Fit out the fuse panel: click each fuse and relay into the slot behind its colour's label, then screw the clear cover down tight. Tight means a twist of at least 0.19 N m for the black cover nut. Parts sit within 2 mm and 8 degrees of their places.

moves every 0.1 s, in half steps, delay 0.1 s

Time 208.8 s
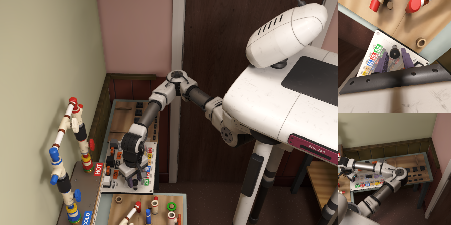C541 R471777457499600500436499423036e514710537

R500500500500384500500
R500500500500384500500
R500500500500386500500e498492499
R500500500502404501500
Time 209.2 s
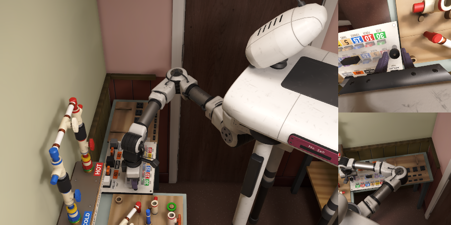C541 R471777457499600499513499401036e514707537

R500500500502428501464
R500498500500454500500
R500500500500476500500
R499500502500490500500
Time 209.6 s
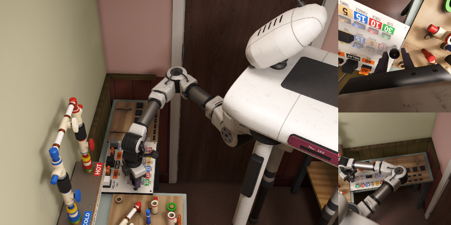C541 R471777457499600500556500417036e514706536

hold
hold
R500500500
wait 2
R500500500500528500500
R500500500500558500500
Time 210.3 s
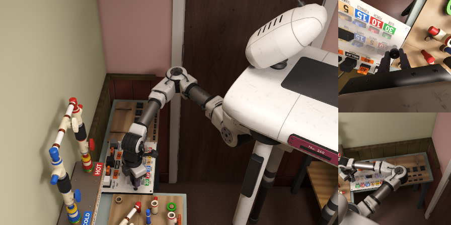C541 R471777457499600500558500419025e514706536

R500500500500586500500e501512503
R500500500500604500500
R500500500500614500500
R500500500498618499500
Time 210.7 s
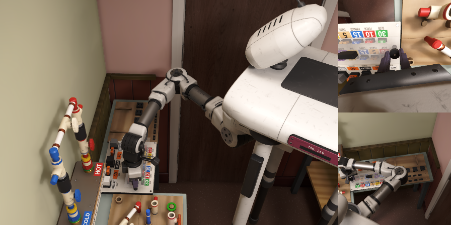C541 R471777457499600500507500400025e514707536

R500500500498618499500e503518502
R500500500500618500500
R500500500500618500500
R500500500500618500500e503520502
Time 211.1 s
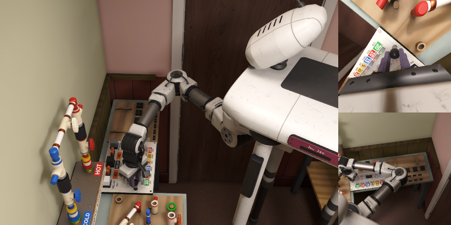C541 R471777457500600500431500428025e514710536

R500500500500616500500
R500498500499616502500
R500498500499618502500
R500498500499618502500
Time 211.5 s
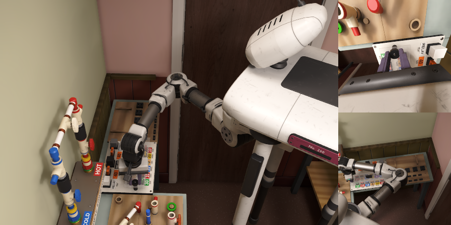C541 R471777457500600500400500503025e514713537

R500498500499618502500
R500498500499616502500e504522500
R500498500499616502500
R500498500499618502500
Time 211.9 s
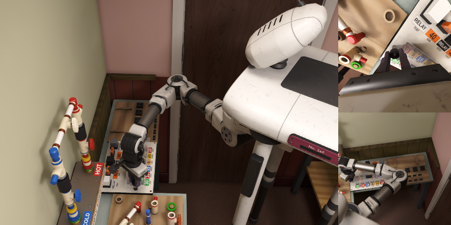C541 R471777457500600500435500576025e515717537

R500498500499618502500
R500498500499618502500e505524498
R500498500499616502500
R500498500499616502500
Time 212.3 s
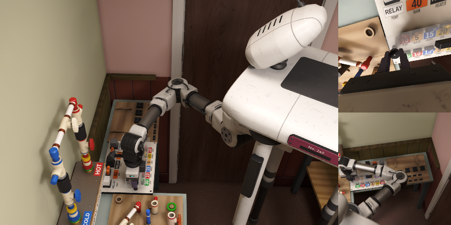C541 R471777457500600500513500599025e516721536

R498498499500618500500
R498498499500618500500e504526498
R498498499499618502500
R498498499500614500500
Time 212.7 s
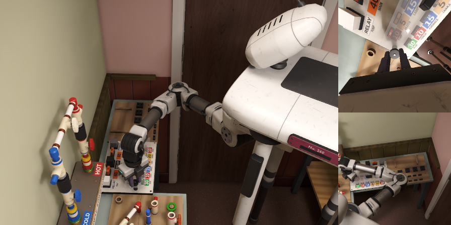C541 R471777457500600499582500557025e516726536

R498498499500598500500
R498496499500576500500
R498496499500544500500
hold
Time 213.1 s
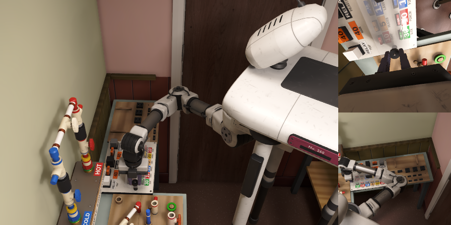C541 R471777457500600499600500491025e517730535

hold
hold
R498496499500500500511
hold
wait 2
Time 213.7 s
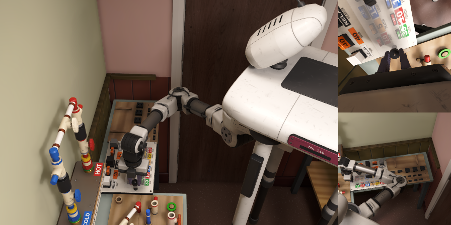C541 R471777457500600500599500483025e517730535

hold
hold
R500502500500482500500e502504501
R500502500500450500500
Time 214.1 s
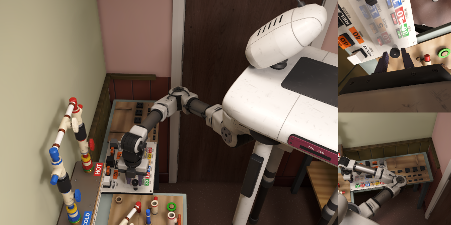C541 R471777457500600499599500485036e517730535

R500500500500420500500
R500500500500398500500
R500500500500388500500
R502500501500384500500
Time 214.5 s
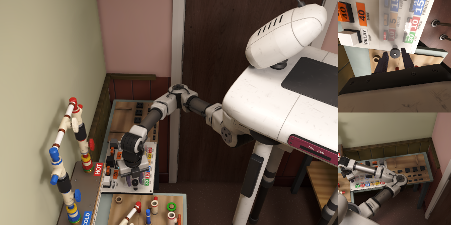C541 R471777457500600499590500543036e516727535

R502500501500382500500e498478503
R500500500499382502500
R500500500499382502500
R500500500500384500500
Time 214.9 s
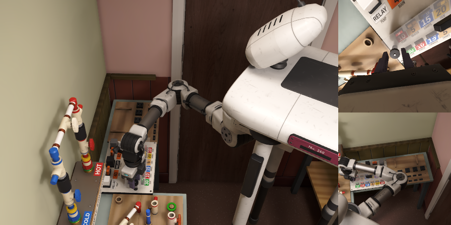C541 R471777457500600499529501596036e516722536

R500500500500384500500e497484501
R500500500500382500500
R500500500500382500500
R500500500500382500500
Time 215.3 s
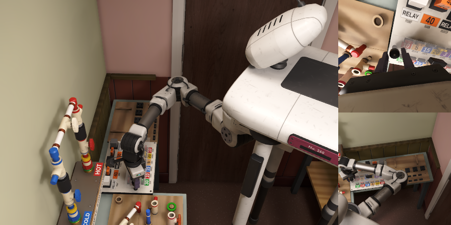C541 R471777457500600499448501586036e515718537

R500500500500390500500
R500500500499404502500e500490500
R500500500500428500464
R500500500500458500500
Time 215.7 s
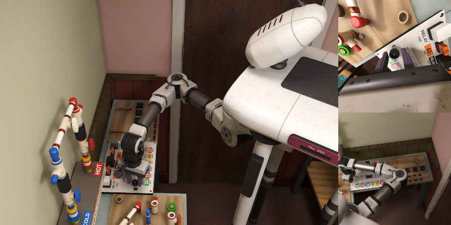C541 R471777457500600500404500529036e515714537

R500500500500482500500
R500500500500494500500
hold
hold
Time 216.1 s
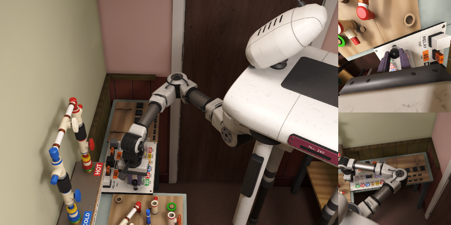C541 R471777457500600500401500516025e515713537

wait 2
R500500500500544500500
R500500500500588500500e501516498
R500500500500612500500
R500498500500616500500
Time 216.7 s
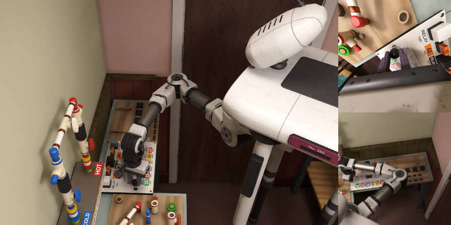C541 R471777457500600500410500544025e515715537

R500498500500618500500
R500498500500618500500e504524500
R500498500500616500500
R498498499500616500500
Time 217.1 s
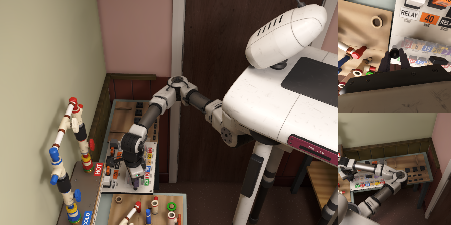C541 R471777457500600500472500596025e515718537

R498498499500618500500
R498498499500618500500e502524497
R498498499500616500500
R498498499500606500500
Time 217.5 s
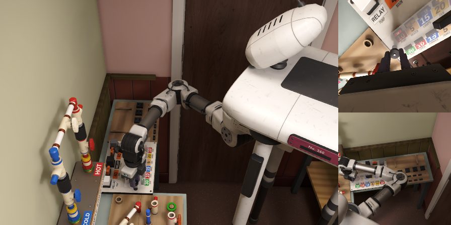C541 R471777457500600500552500586025e516723536

R498498499500570500500
hold
hold
hold
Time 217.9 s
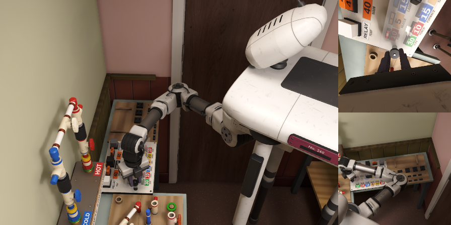C541 R471777457500600500586500551025e516726536

R498498499499504502512
hold
hold
hold
hold
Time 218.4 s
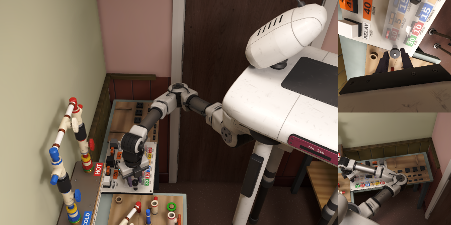C541 R471777457499600500586501550037e516726536

hold
R502496501
R502486501
R502468501500500500540
R503450502500500500540
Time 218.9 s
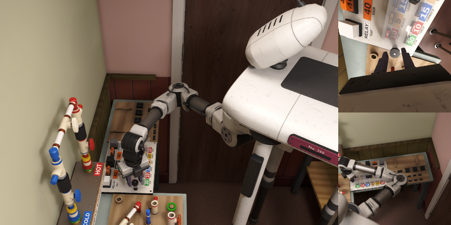C541 R471776457499600499587501550037e516725536

R512432507500500500540e501450510
R522420515501500498535e511426520
R529418519
R529428519e523444520
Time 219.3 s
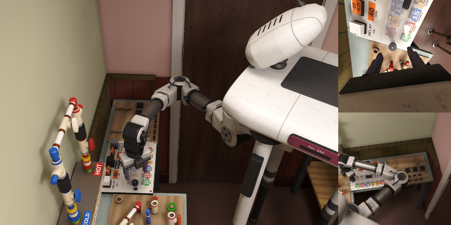C541 R474763459499600499587501550074e517715538

R523446516
R515464511e517450510
R507480504e510462506
R503492502e507478504
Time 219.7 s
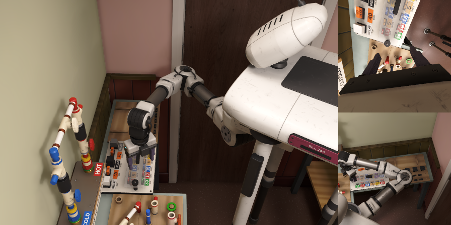C541 R479751462499600499587501550080e521705541

hold
hold
R498500499
hold
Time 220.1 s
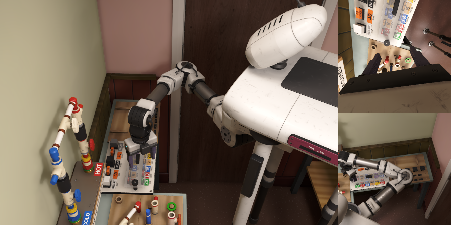C541 R479750462500600499587501550080e522702541

hold
hold
hold
hold
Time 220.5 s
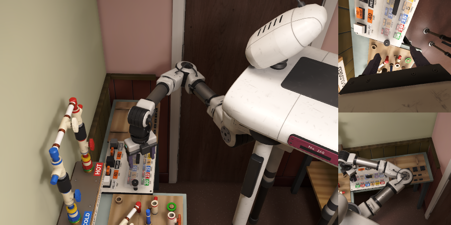C541 R479750462500600500587501550080e521702541

hold
hold
hold
hold
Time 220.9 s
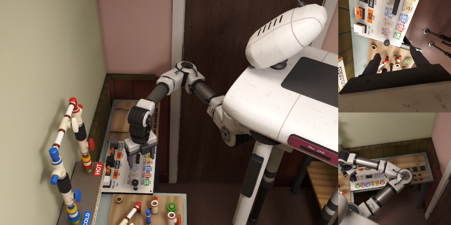C541 R479750462500600500587501550080e521702541

done
